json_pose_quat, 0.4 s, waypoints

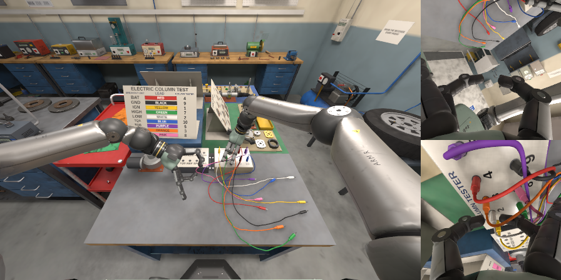R 672 -110 92, 2 26 -97, -96 26 5, 22, tips 0 -19 129, 23 102 130, 0 21 130, -23 102 130. L 431 39 244, -18 -83 -53, 71 -49 51, 22, tips 0 21 129, 23 -103 129, 0 -19 130, -23 -102 130. Base. Head 0 44. Camera 139 1 688, 72 0 -70, 0 -100 0
{"right": {"position": [0.672, -0.110, 0.092], "rotation": [0.086, -0.599, 0.790, 0.099], "gripper": 0.022, "thumb": [0.000, -0.019, 0.129], "index": [0.023, 0.102, 0.130], "middle": [0.000, 0.021, 0.130], "ring": [-0.023, 0.102, 0.130]}, "left": {"position": [0.431, 0.039, 0.244], "rotation": [0.407, 0.822, 0.303, -0.260], "gripper": 0.022, "thumb": [0.000, 0.021, 0.129], "index": [0.023, -0.103, 0.129], "middle": [0.000, -0.019, 0.130], "ring": [-0.023, -0.102, 0.130]}, "base": [0.000, 0.000, 0.000], "head": [-0.001, 0.768]}

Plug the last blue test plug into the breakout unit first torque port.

{"right": {"position": [0.641, -0.121, 0.149], "rotation": [0.064, -0.654, 0.749, 0.084], "gripper": 0.018, "index": [0.023, 0.103, 0.129], "middle": [0.000, 0.018, 0.130], "ring": [-0.023, 0.102, 0.128]}, "left": {"position": [0.431, 0.040, 0.244], "ring": [-0.023, -0.101, 0.130]}, "head": [-0.003, 0.769]}
